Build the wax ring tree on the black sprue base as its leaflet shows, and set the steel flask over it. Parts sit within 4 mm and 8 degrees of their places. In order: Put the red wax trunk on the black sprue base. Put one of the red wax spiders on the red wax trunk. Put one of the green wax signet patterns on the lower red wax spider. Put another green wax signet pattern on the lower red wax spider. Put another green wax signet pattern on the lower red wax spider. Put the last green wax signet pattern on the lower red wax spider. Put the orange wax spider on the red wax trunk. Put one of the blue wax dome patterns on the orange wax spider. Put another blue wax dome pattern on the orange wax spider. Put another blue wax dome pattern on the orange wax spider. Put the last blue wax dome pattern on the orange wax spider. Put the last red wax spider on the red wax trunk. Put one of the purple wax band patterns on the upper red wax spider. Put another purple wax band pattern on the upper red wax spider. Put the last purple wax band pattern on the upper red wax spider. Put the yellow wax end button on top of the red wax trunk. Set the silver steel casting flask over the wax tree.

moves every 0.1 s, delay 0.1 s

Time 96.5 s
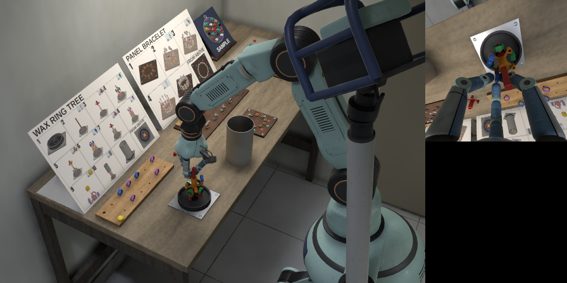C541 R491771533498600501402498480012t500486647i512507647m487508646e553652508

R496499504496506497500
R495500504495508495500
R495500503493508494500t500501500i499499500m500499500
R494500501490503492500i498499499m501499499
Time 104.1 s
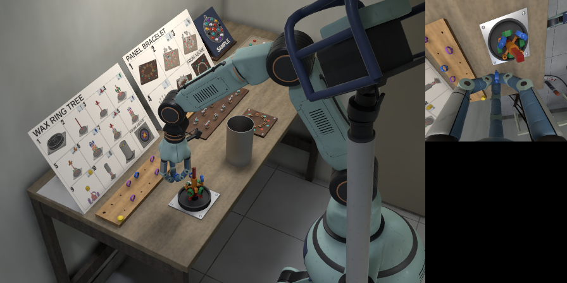C541 R479765521496600498525499403002t500491647i508504647m492505647e550653504

R512505504500502499500
R504502502
hold
hold
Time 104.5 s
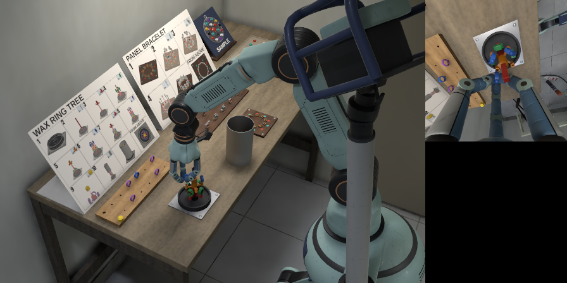C541 R486767523497600498520498402002t500491647i508504647m492505647e553651505

R500501499498499501500
R501502499495497502500
R501503499495497502500
R501505500497498502500
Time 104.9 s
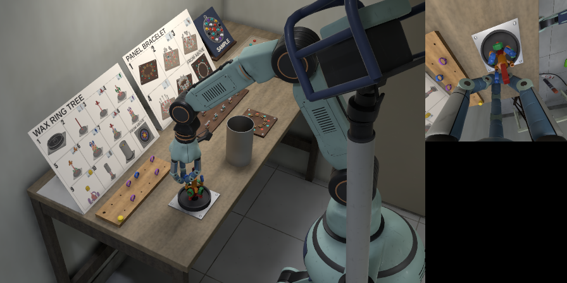C541 R486768523496600494522495403002t500491647i508504647m492505647e553651505

R500506500
R500505500
R500503499
hold
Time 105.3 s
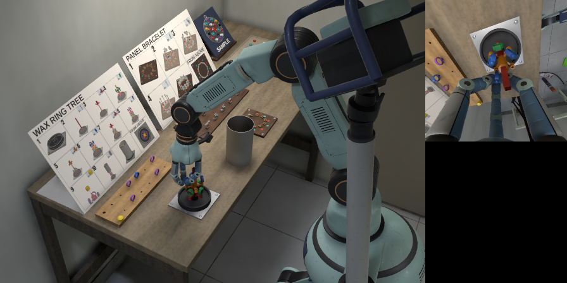C541 R486770522494599492524493403002t500491647i508504647m492505647e552652506

hold
hold
hold
hold
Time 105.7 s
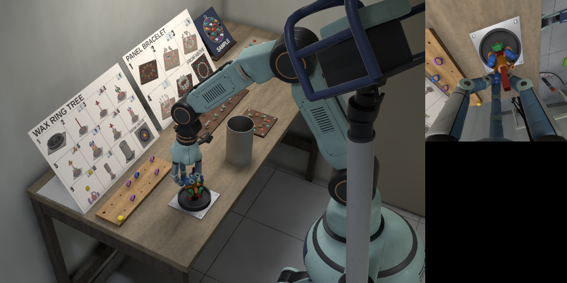C541 R486770522494599492524493403002t500491647i508504647m492505647e552652506

hold
hold
R500502501
R500503501i499499499
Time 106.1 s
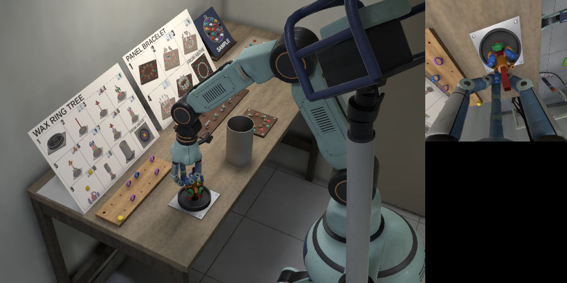C541 R486770522494599492524493403002t500491647i508504647m492505647e552652506

R499503500t500501500i500499500m501500500
R499501499t500499500i501501500m499501500
R499500499t500497500i503502500m497502500
Rt500494500i505503500m495502500
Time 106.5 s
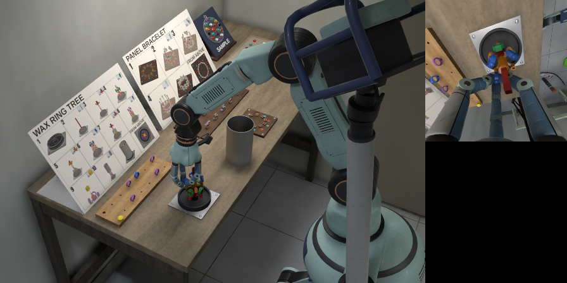C541 R486771522494599492524493403004t500491647i509504647m491505647e551652506

R499500499500501499500m496502500
R498500498501502498500i503502500
R496500497504505496500
R496499496506507494500
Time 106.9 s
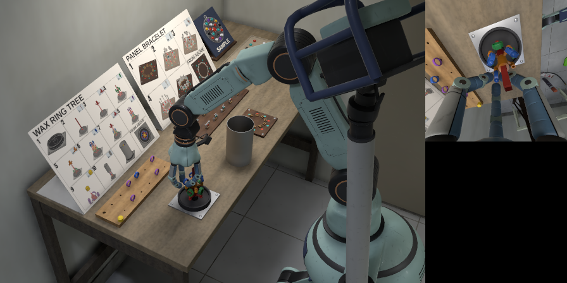C541 R486771522496600492523493403013t500485647i513507647m487507647e551652506

R497499494509509492500
R498500494510510490500t500501500i499500500m502499499
R498501493510505489500i498499500
R499502494509500488500t500503500i497498500m503498500
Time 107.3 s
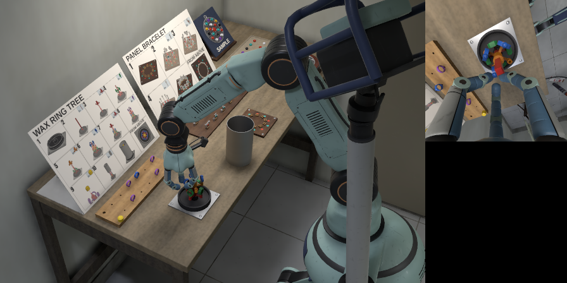C541 R485771520509599506509505401013t500486647i513507647m487507647e547654503

R501501494507498491500t500501499i499499499m502499499
R502501495503499496500t500501500i499500500m501500500
R502500495501503499500t500501499i498499499m501499499
R501500497500507500500t500501500
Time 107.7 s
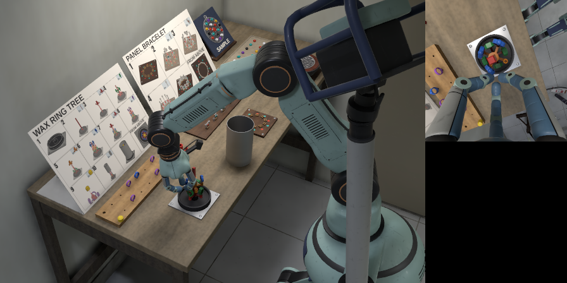C541 R485771518519597514511512401009t500487646i511506646m490506646e542658501

R496500503498513503500t500499500i501500500m499500500
R492499510496519506500t500500501i501500500m501500500
R493499513496521507500t500501500i500501500
R497499513497519507500t500501500i499500500m501500500
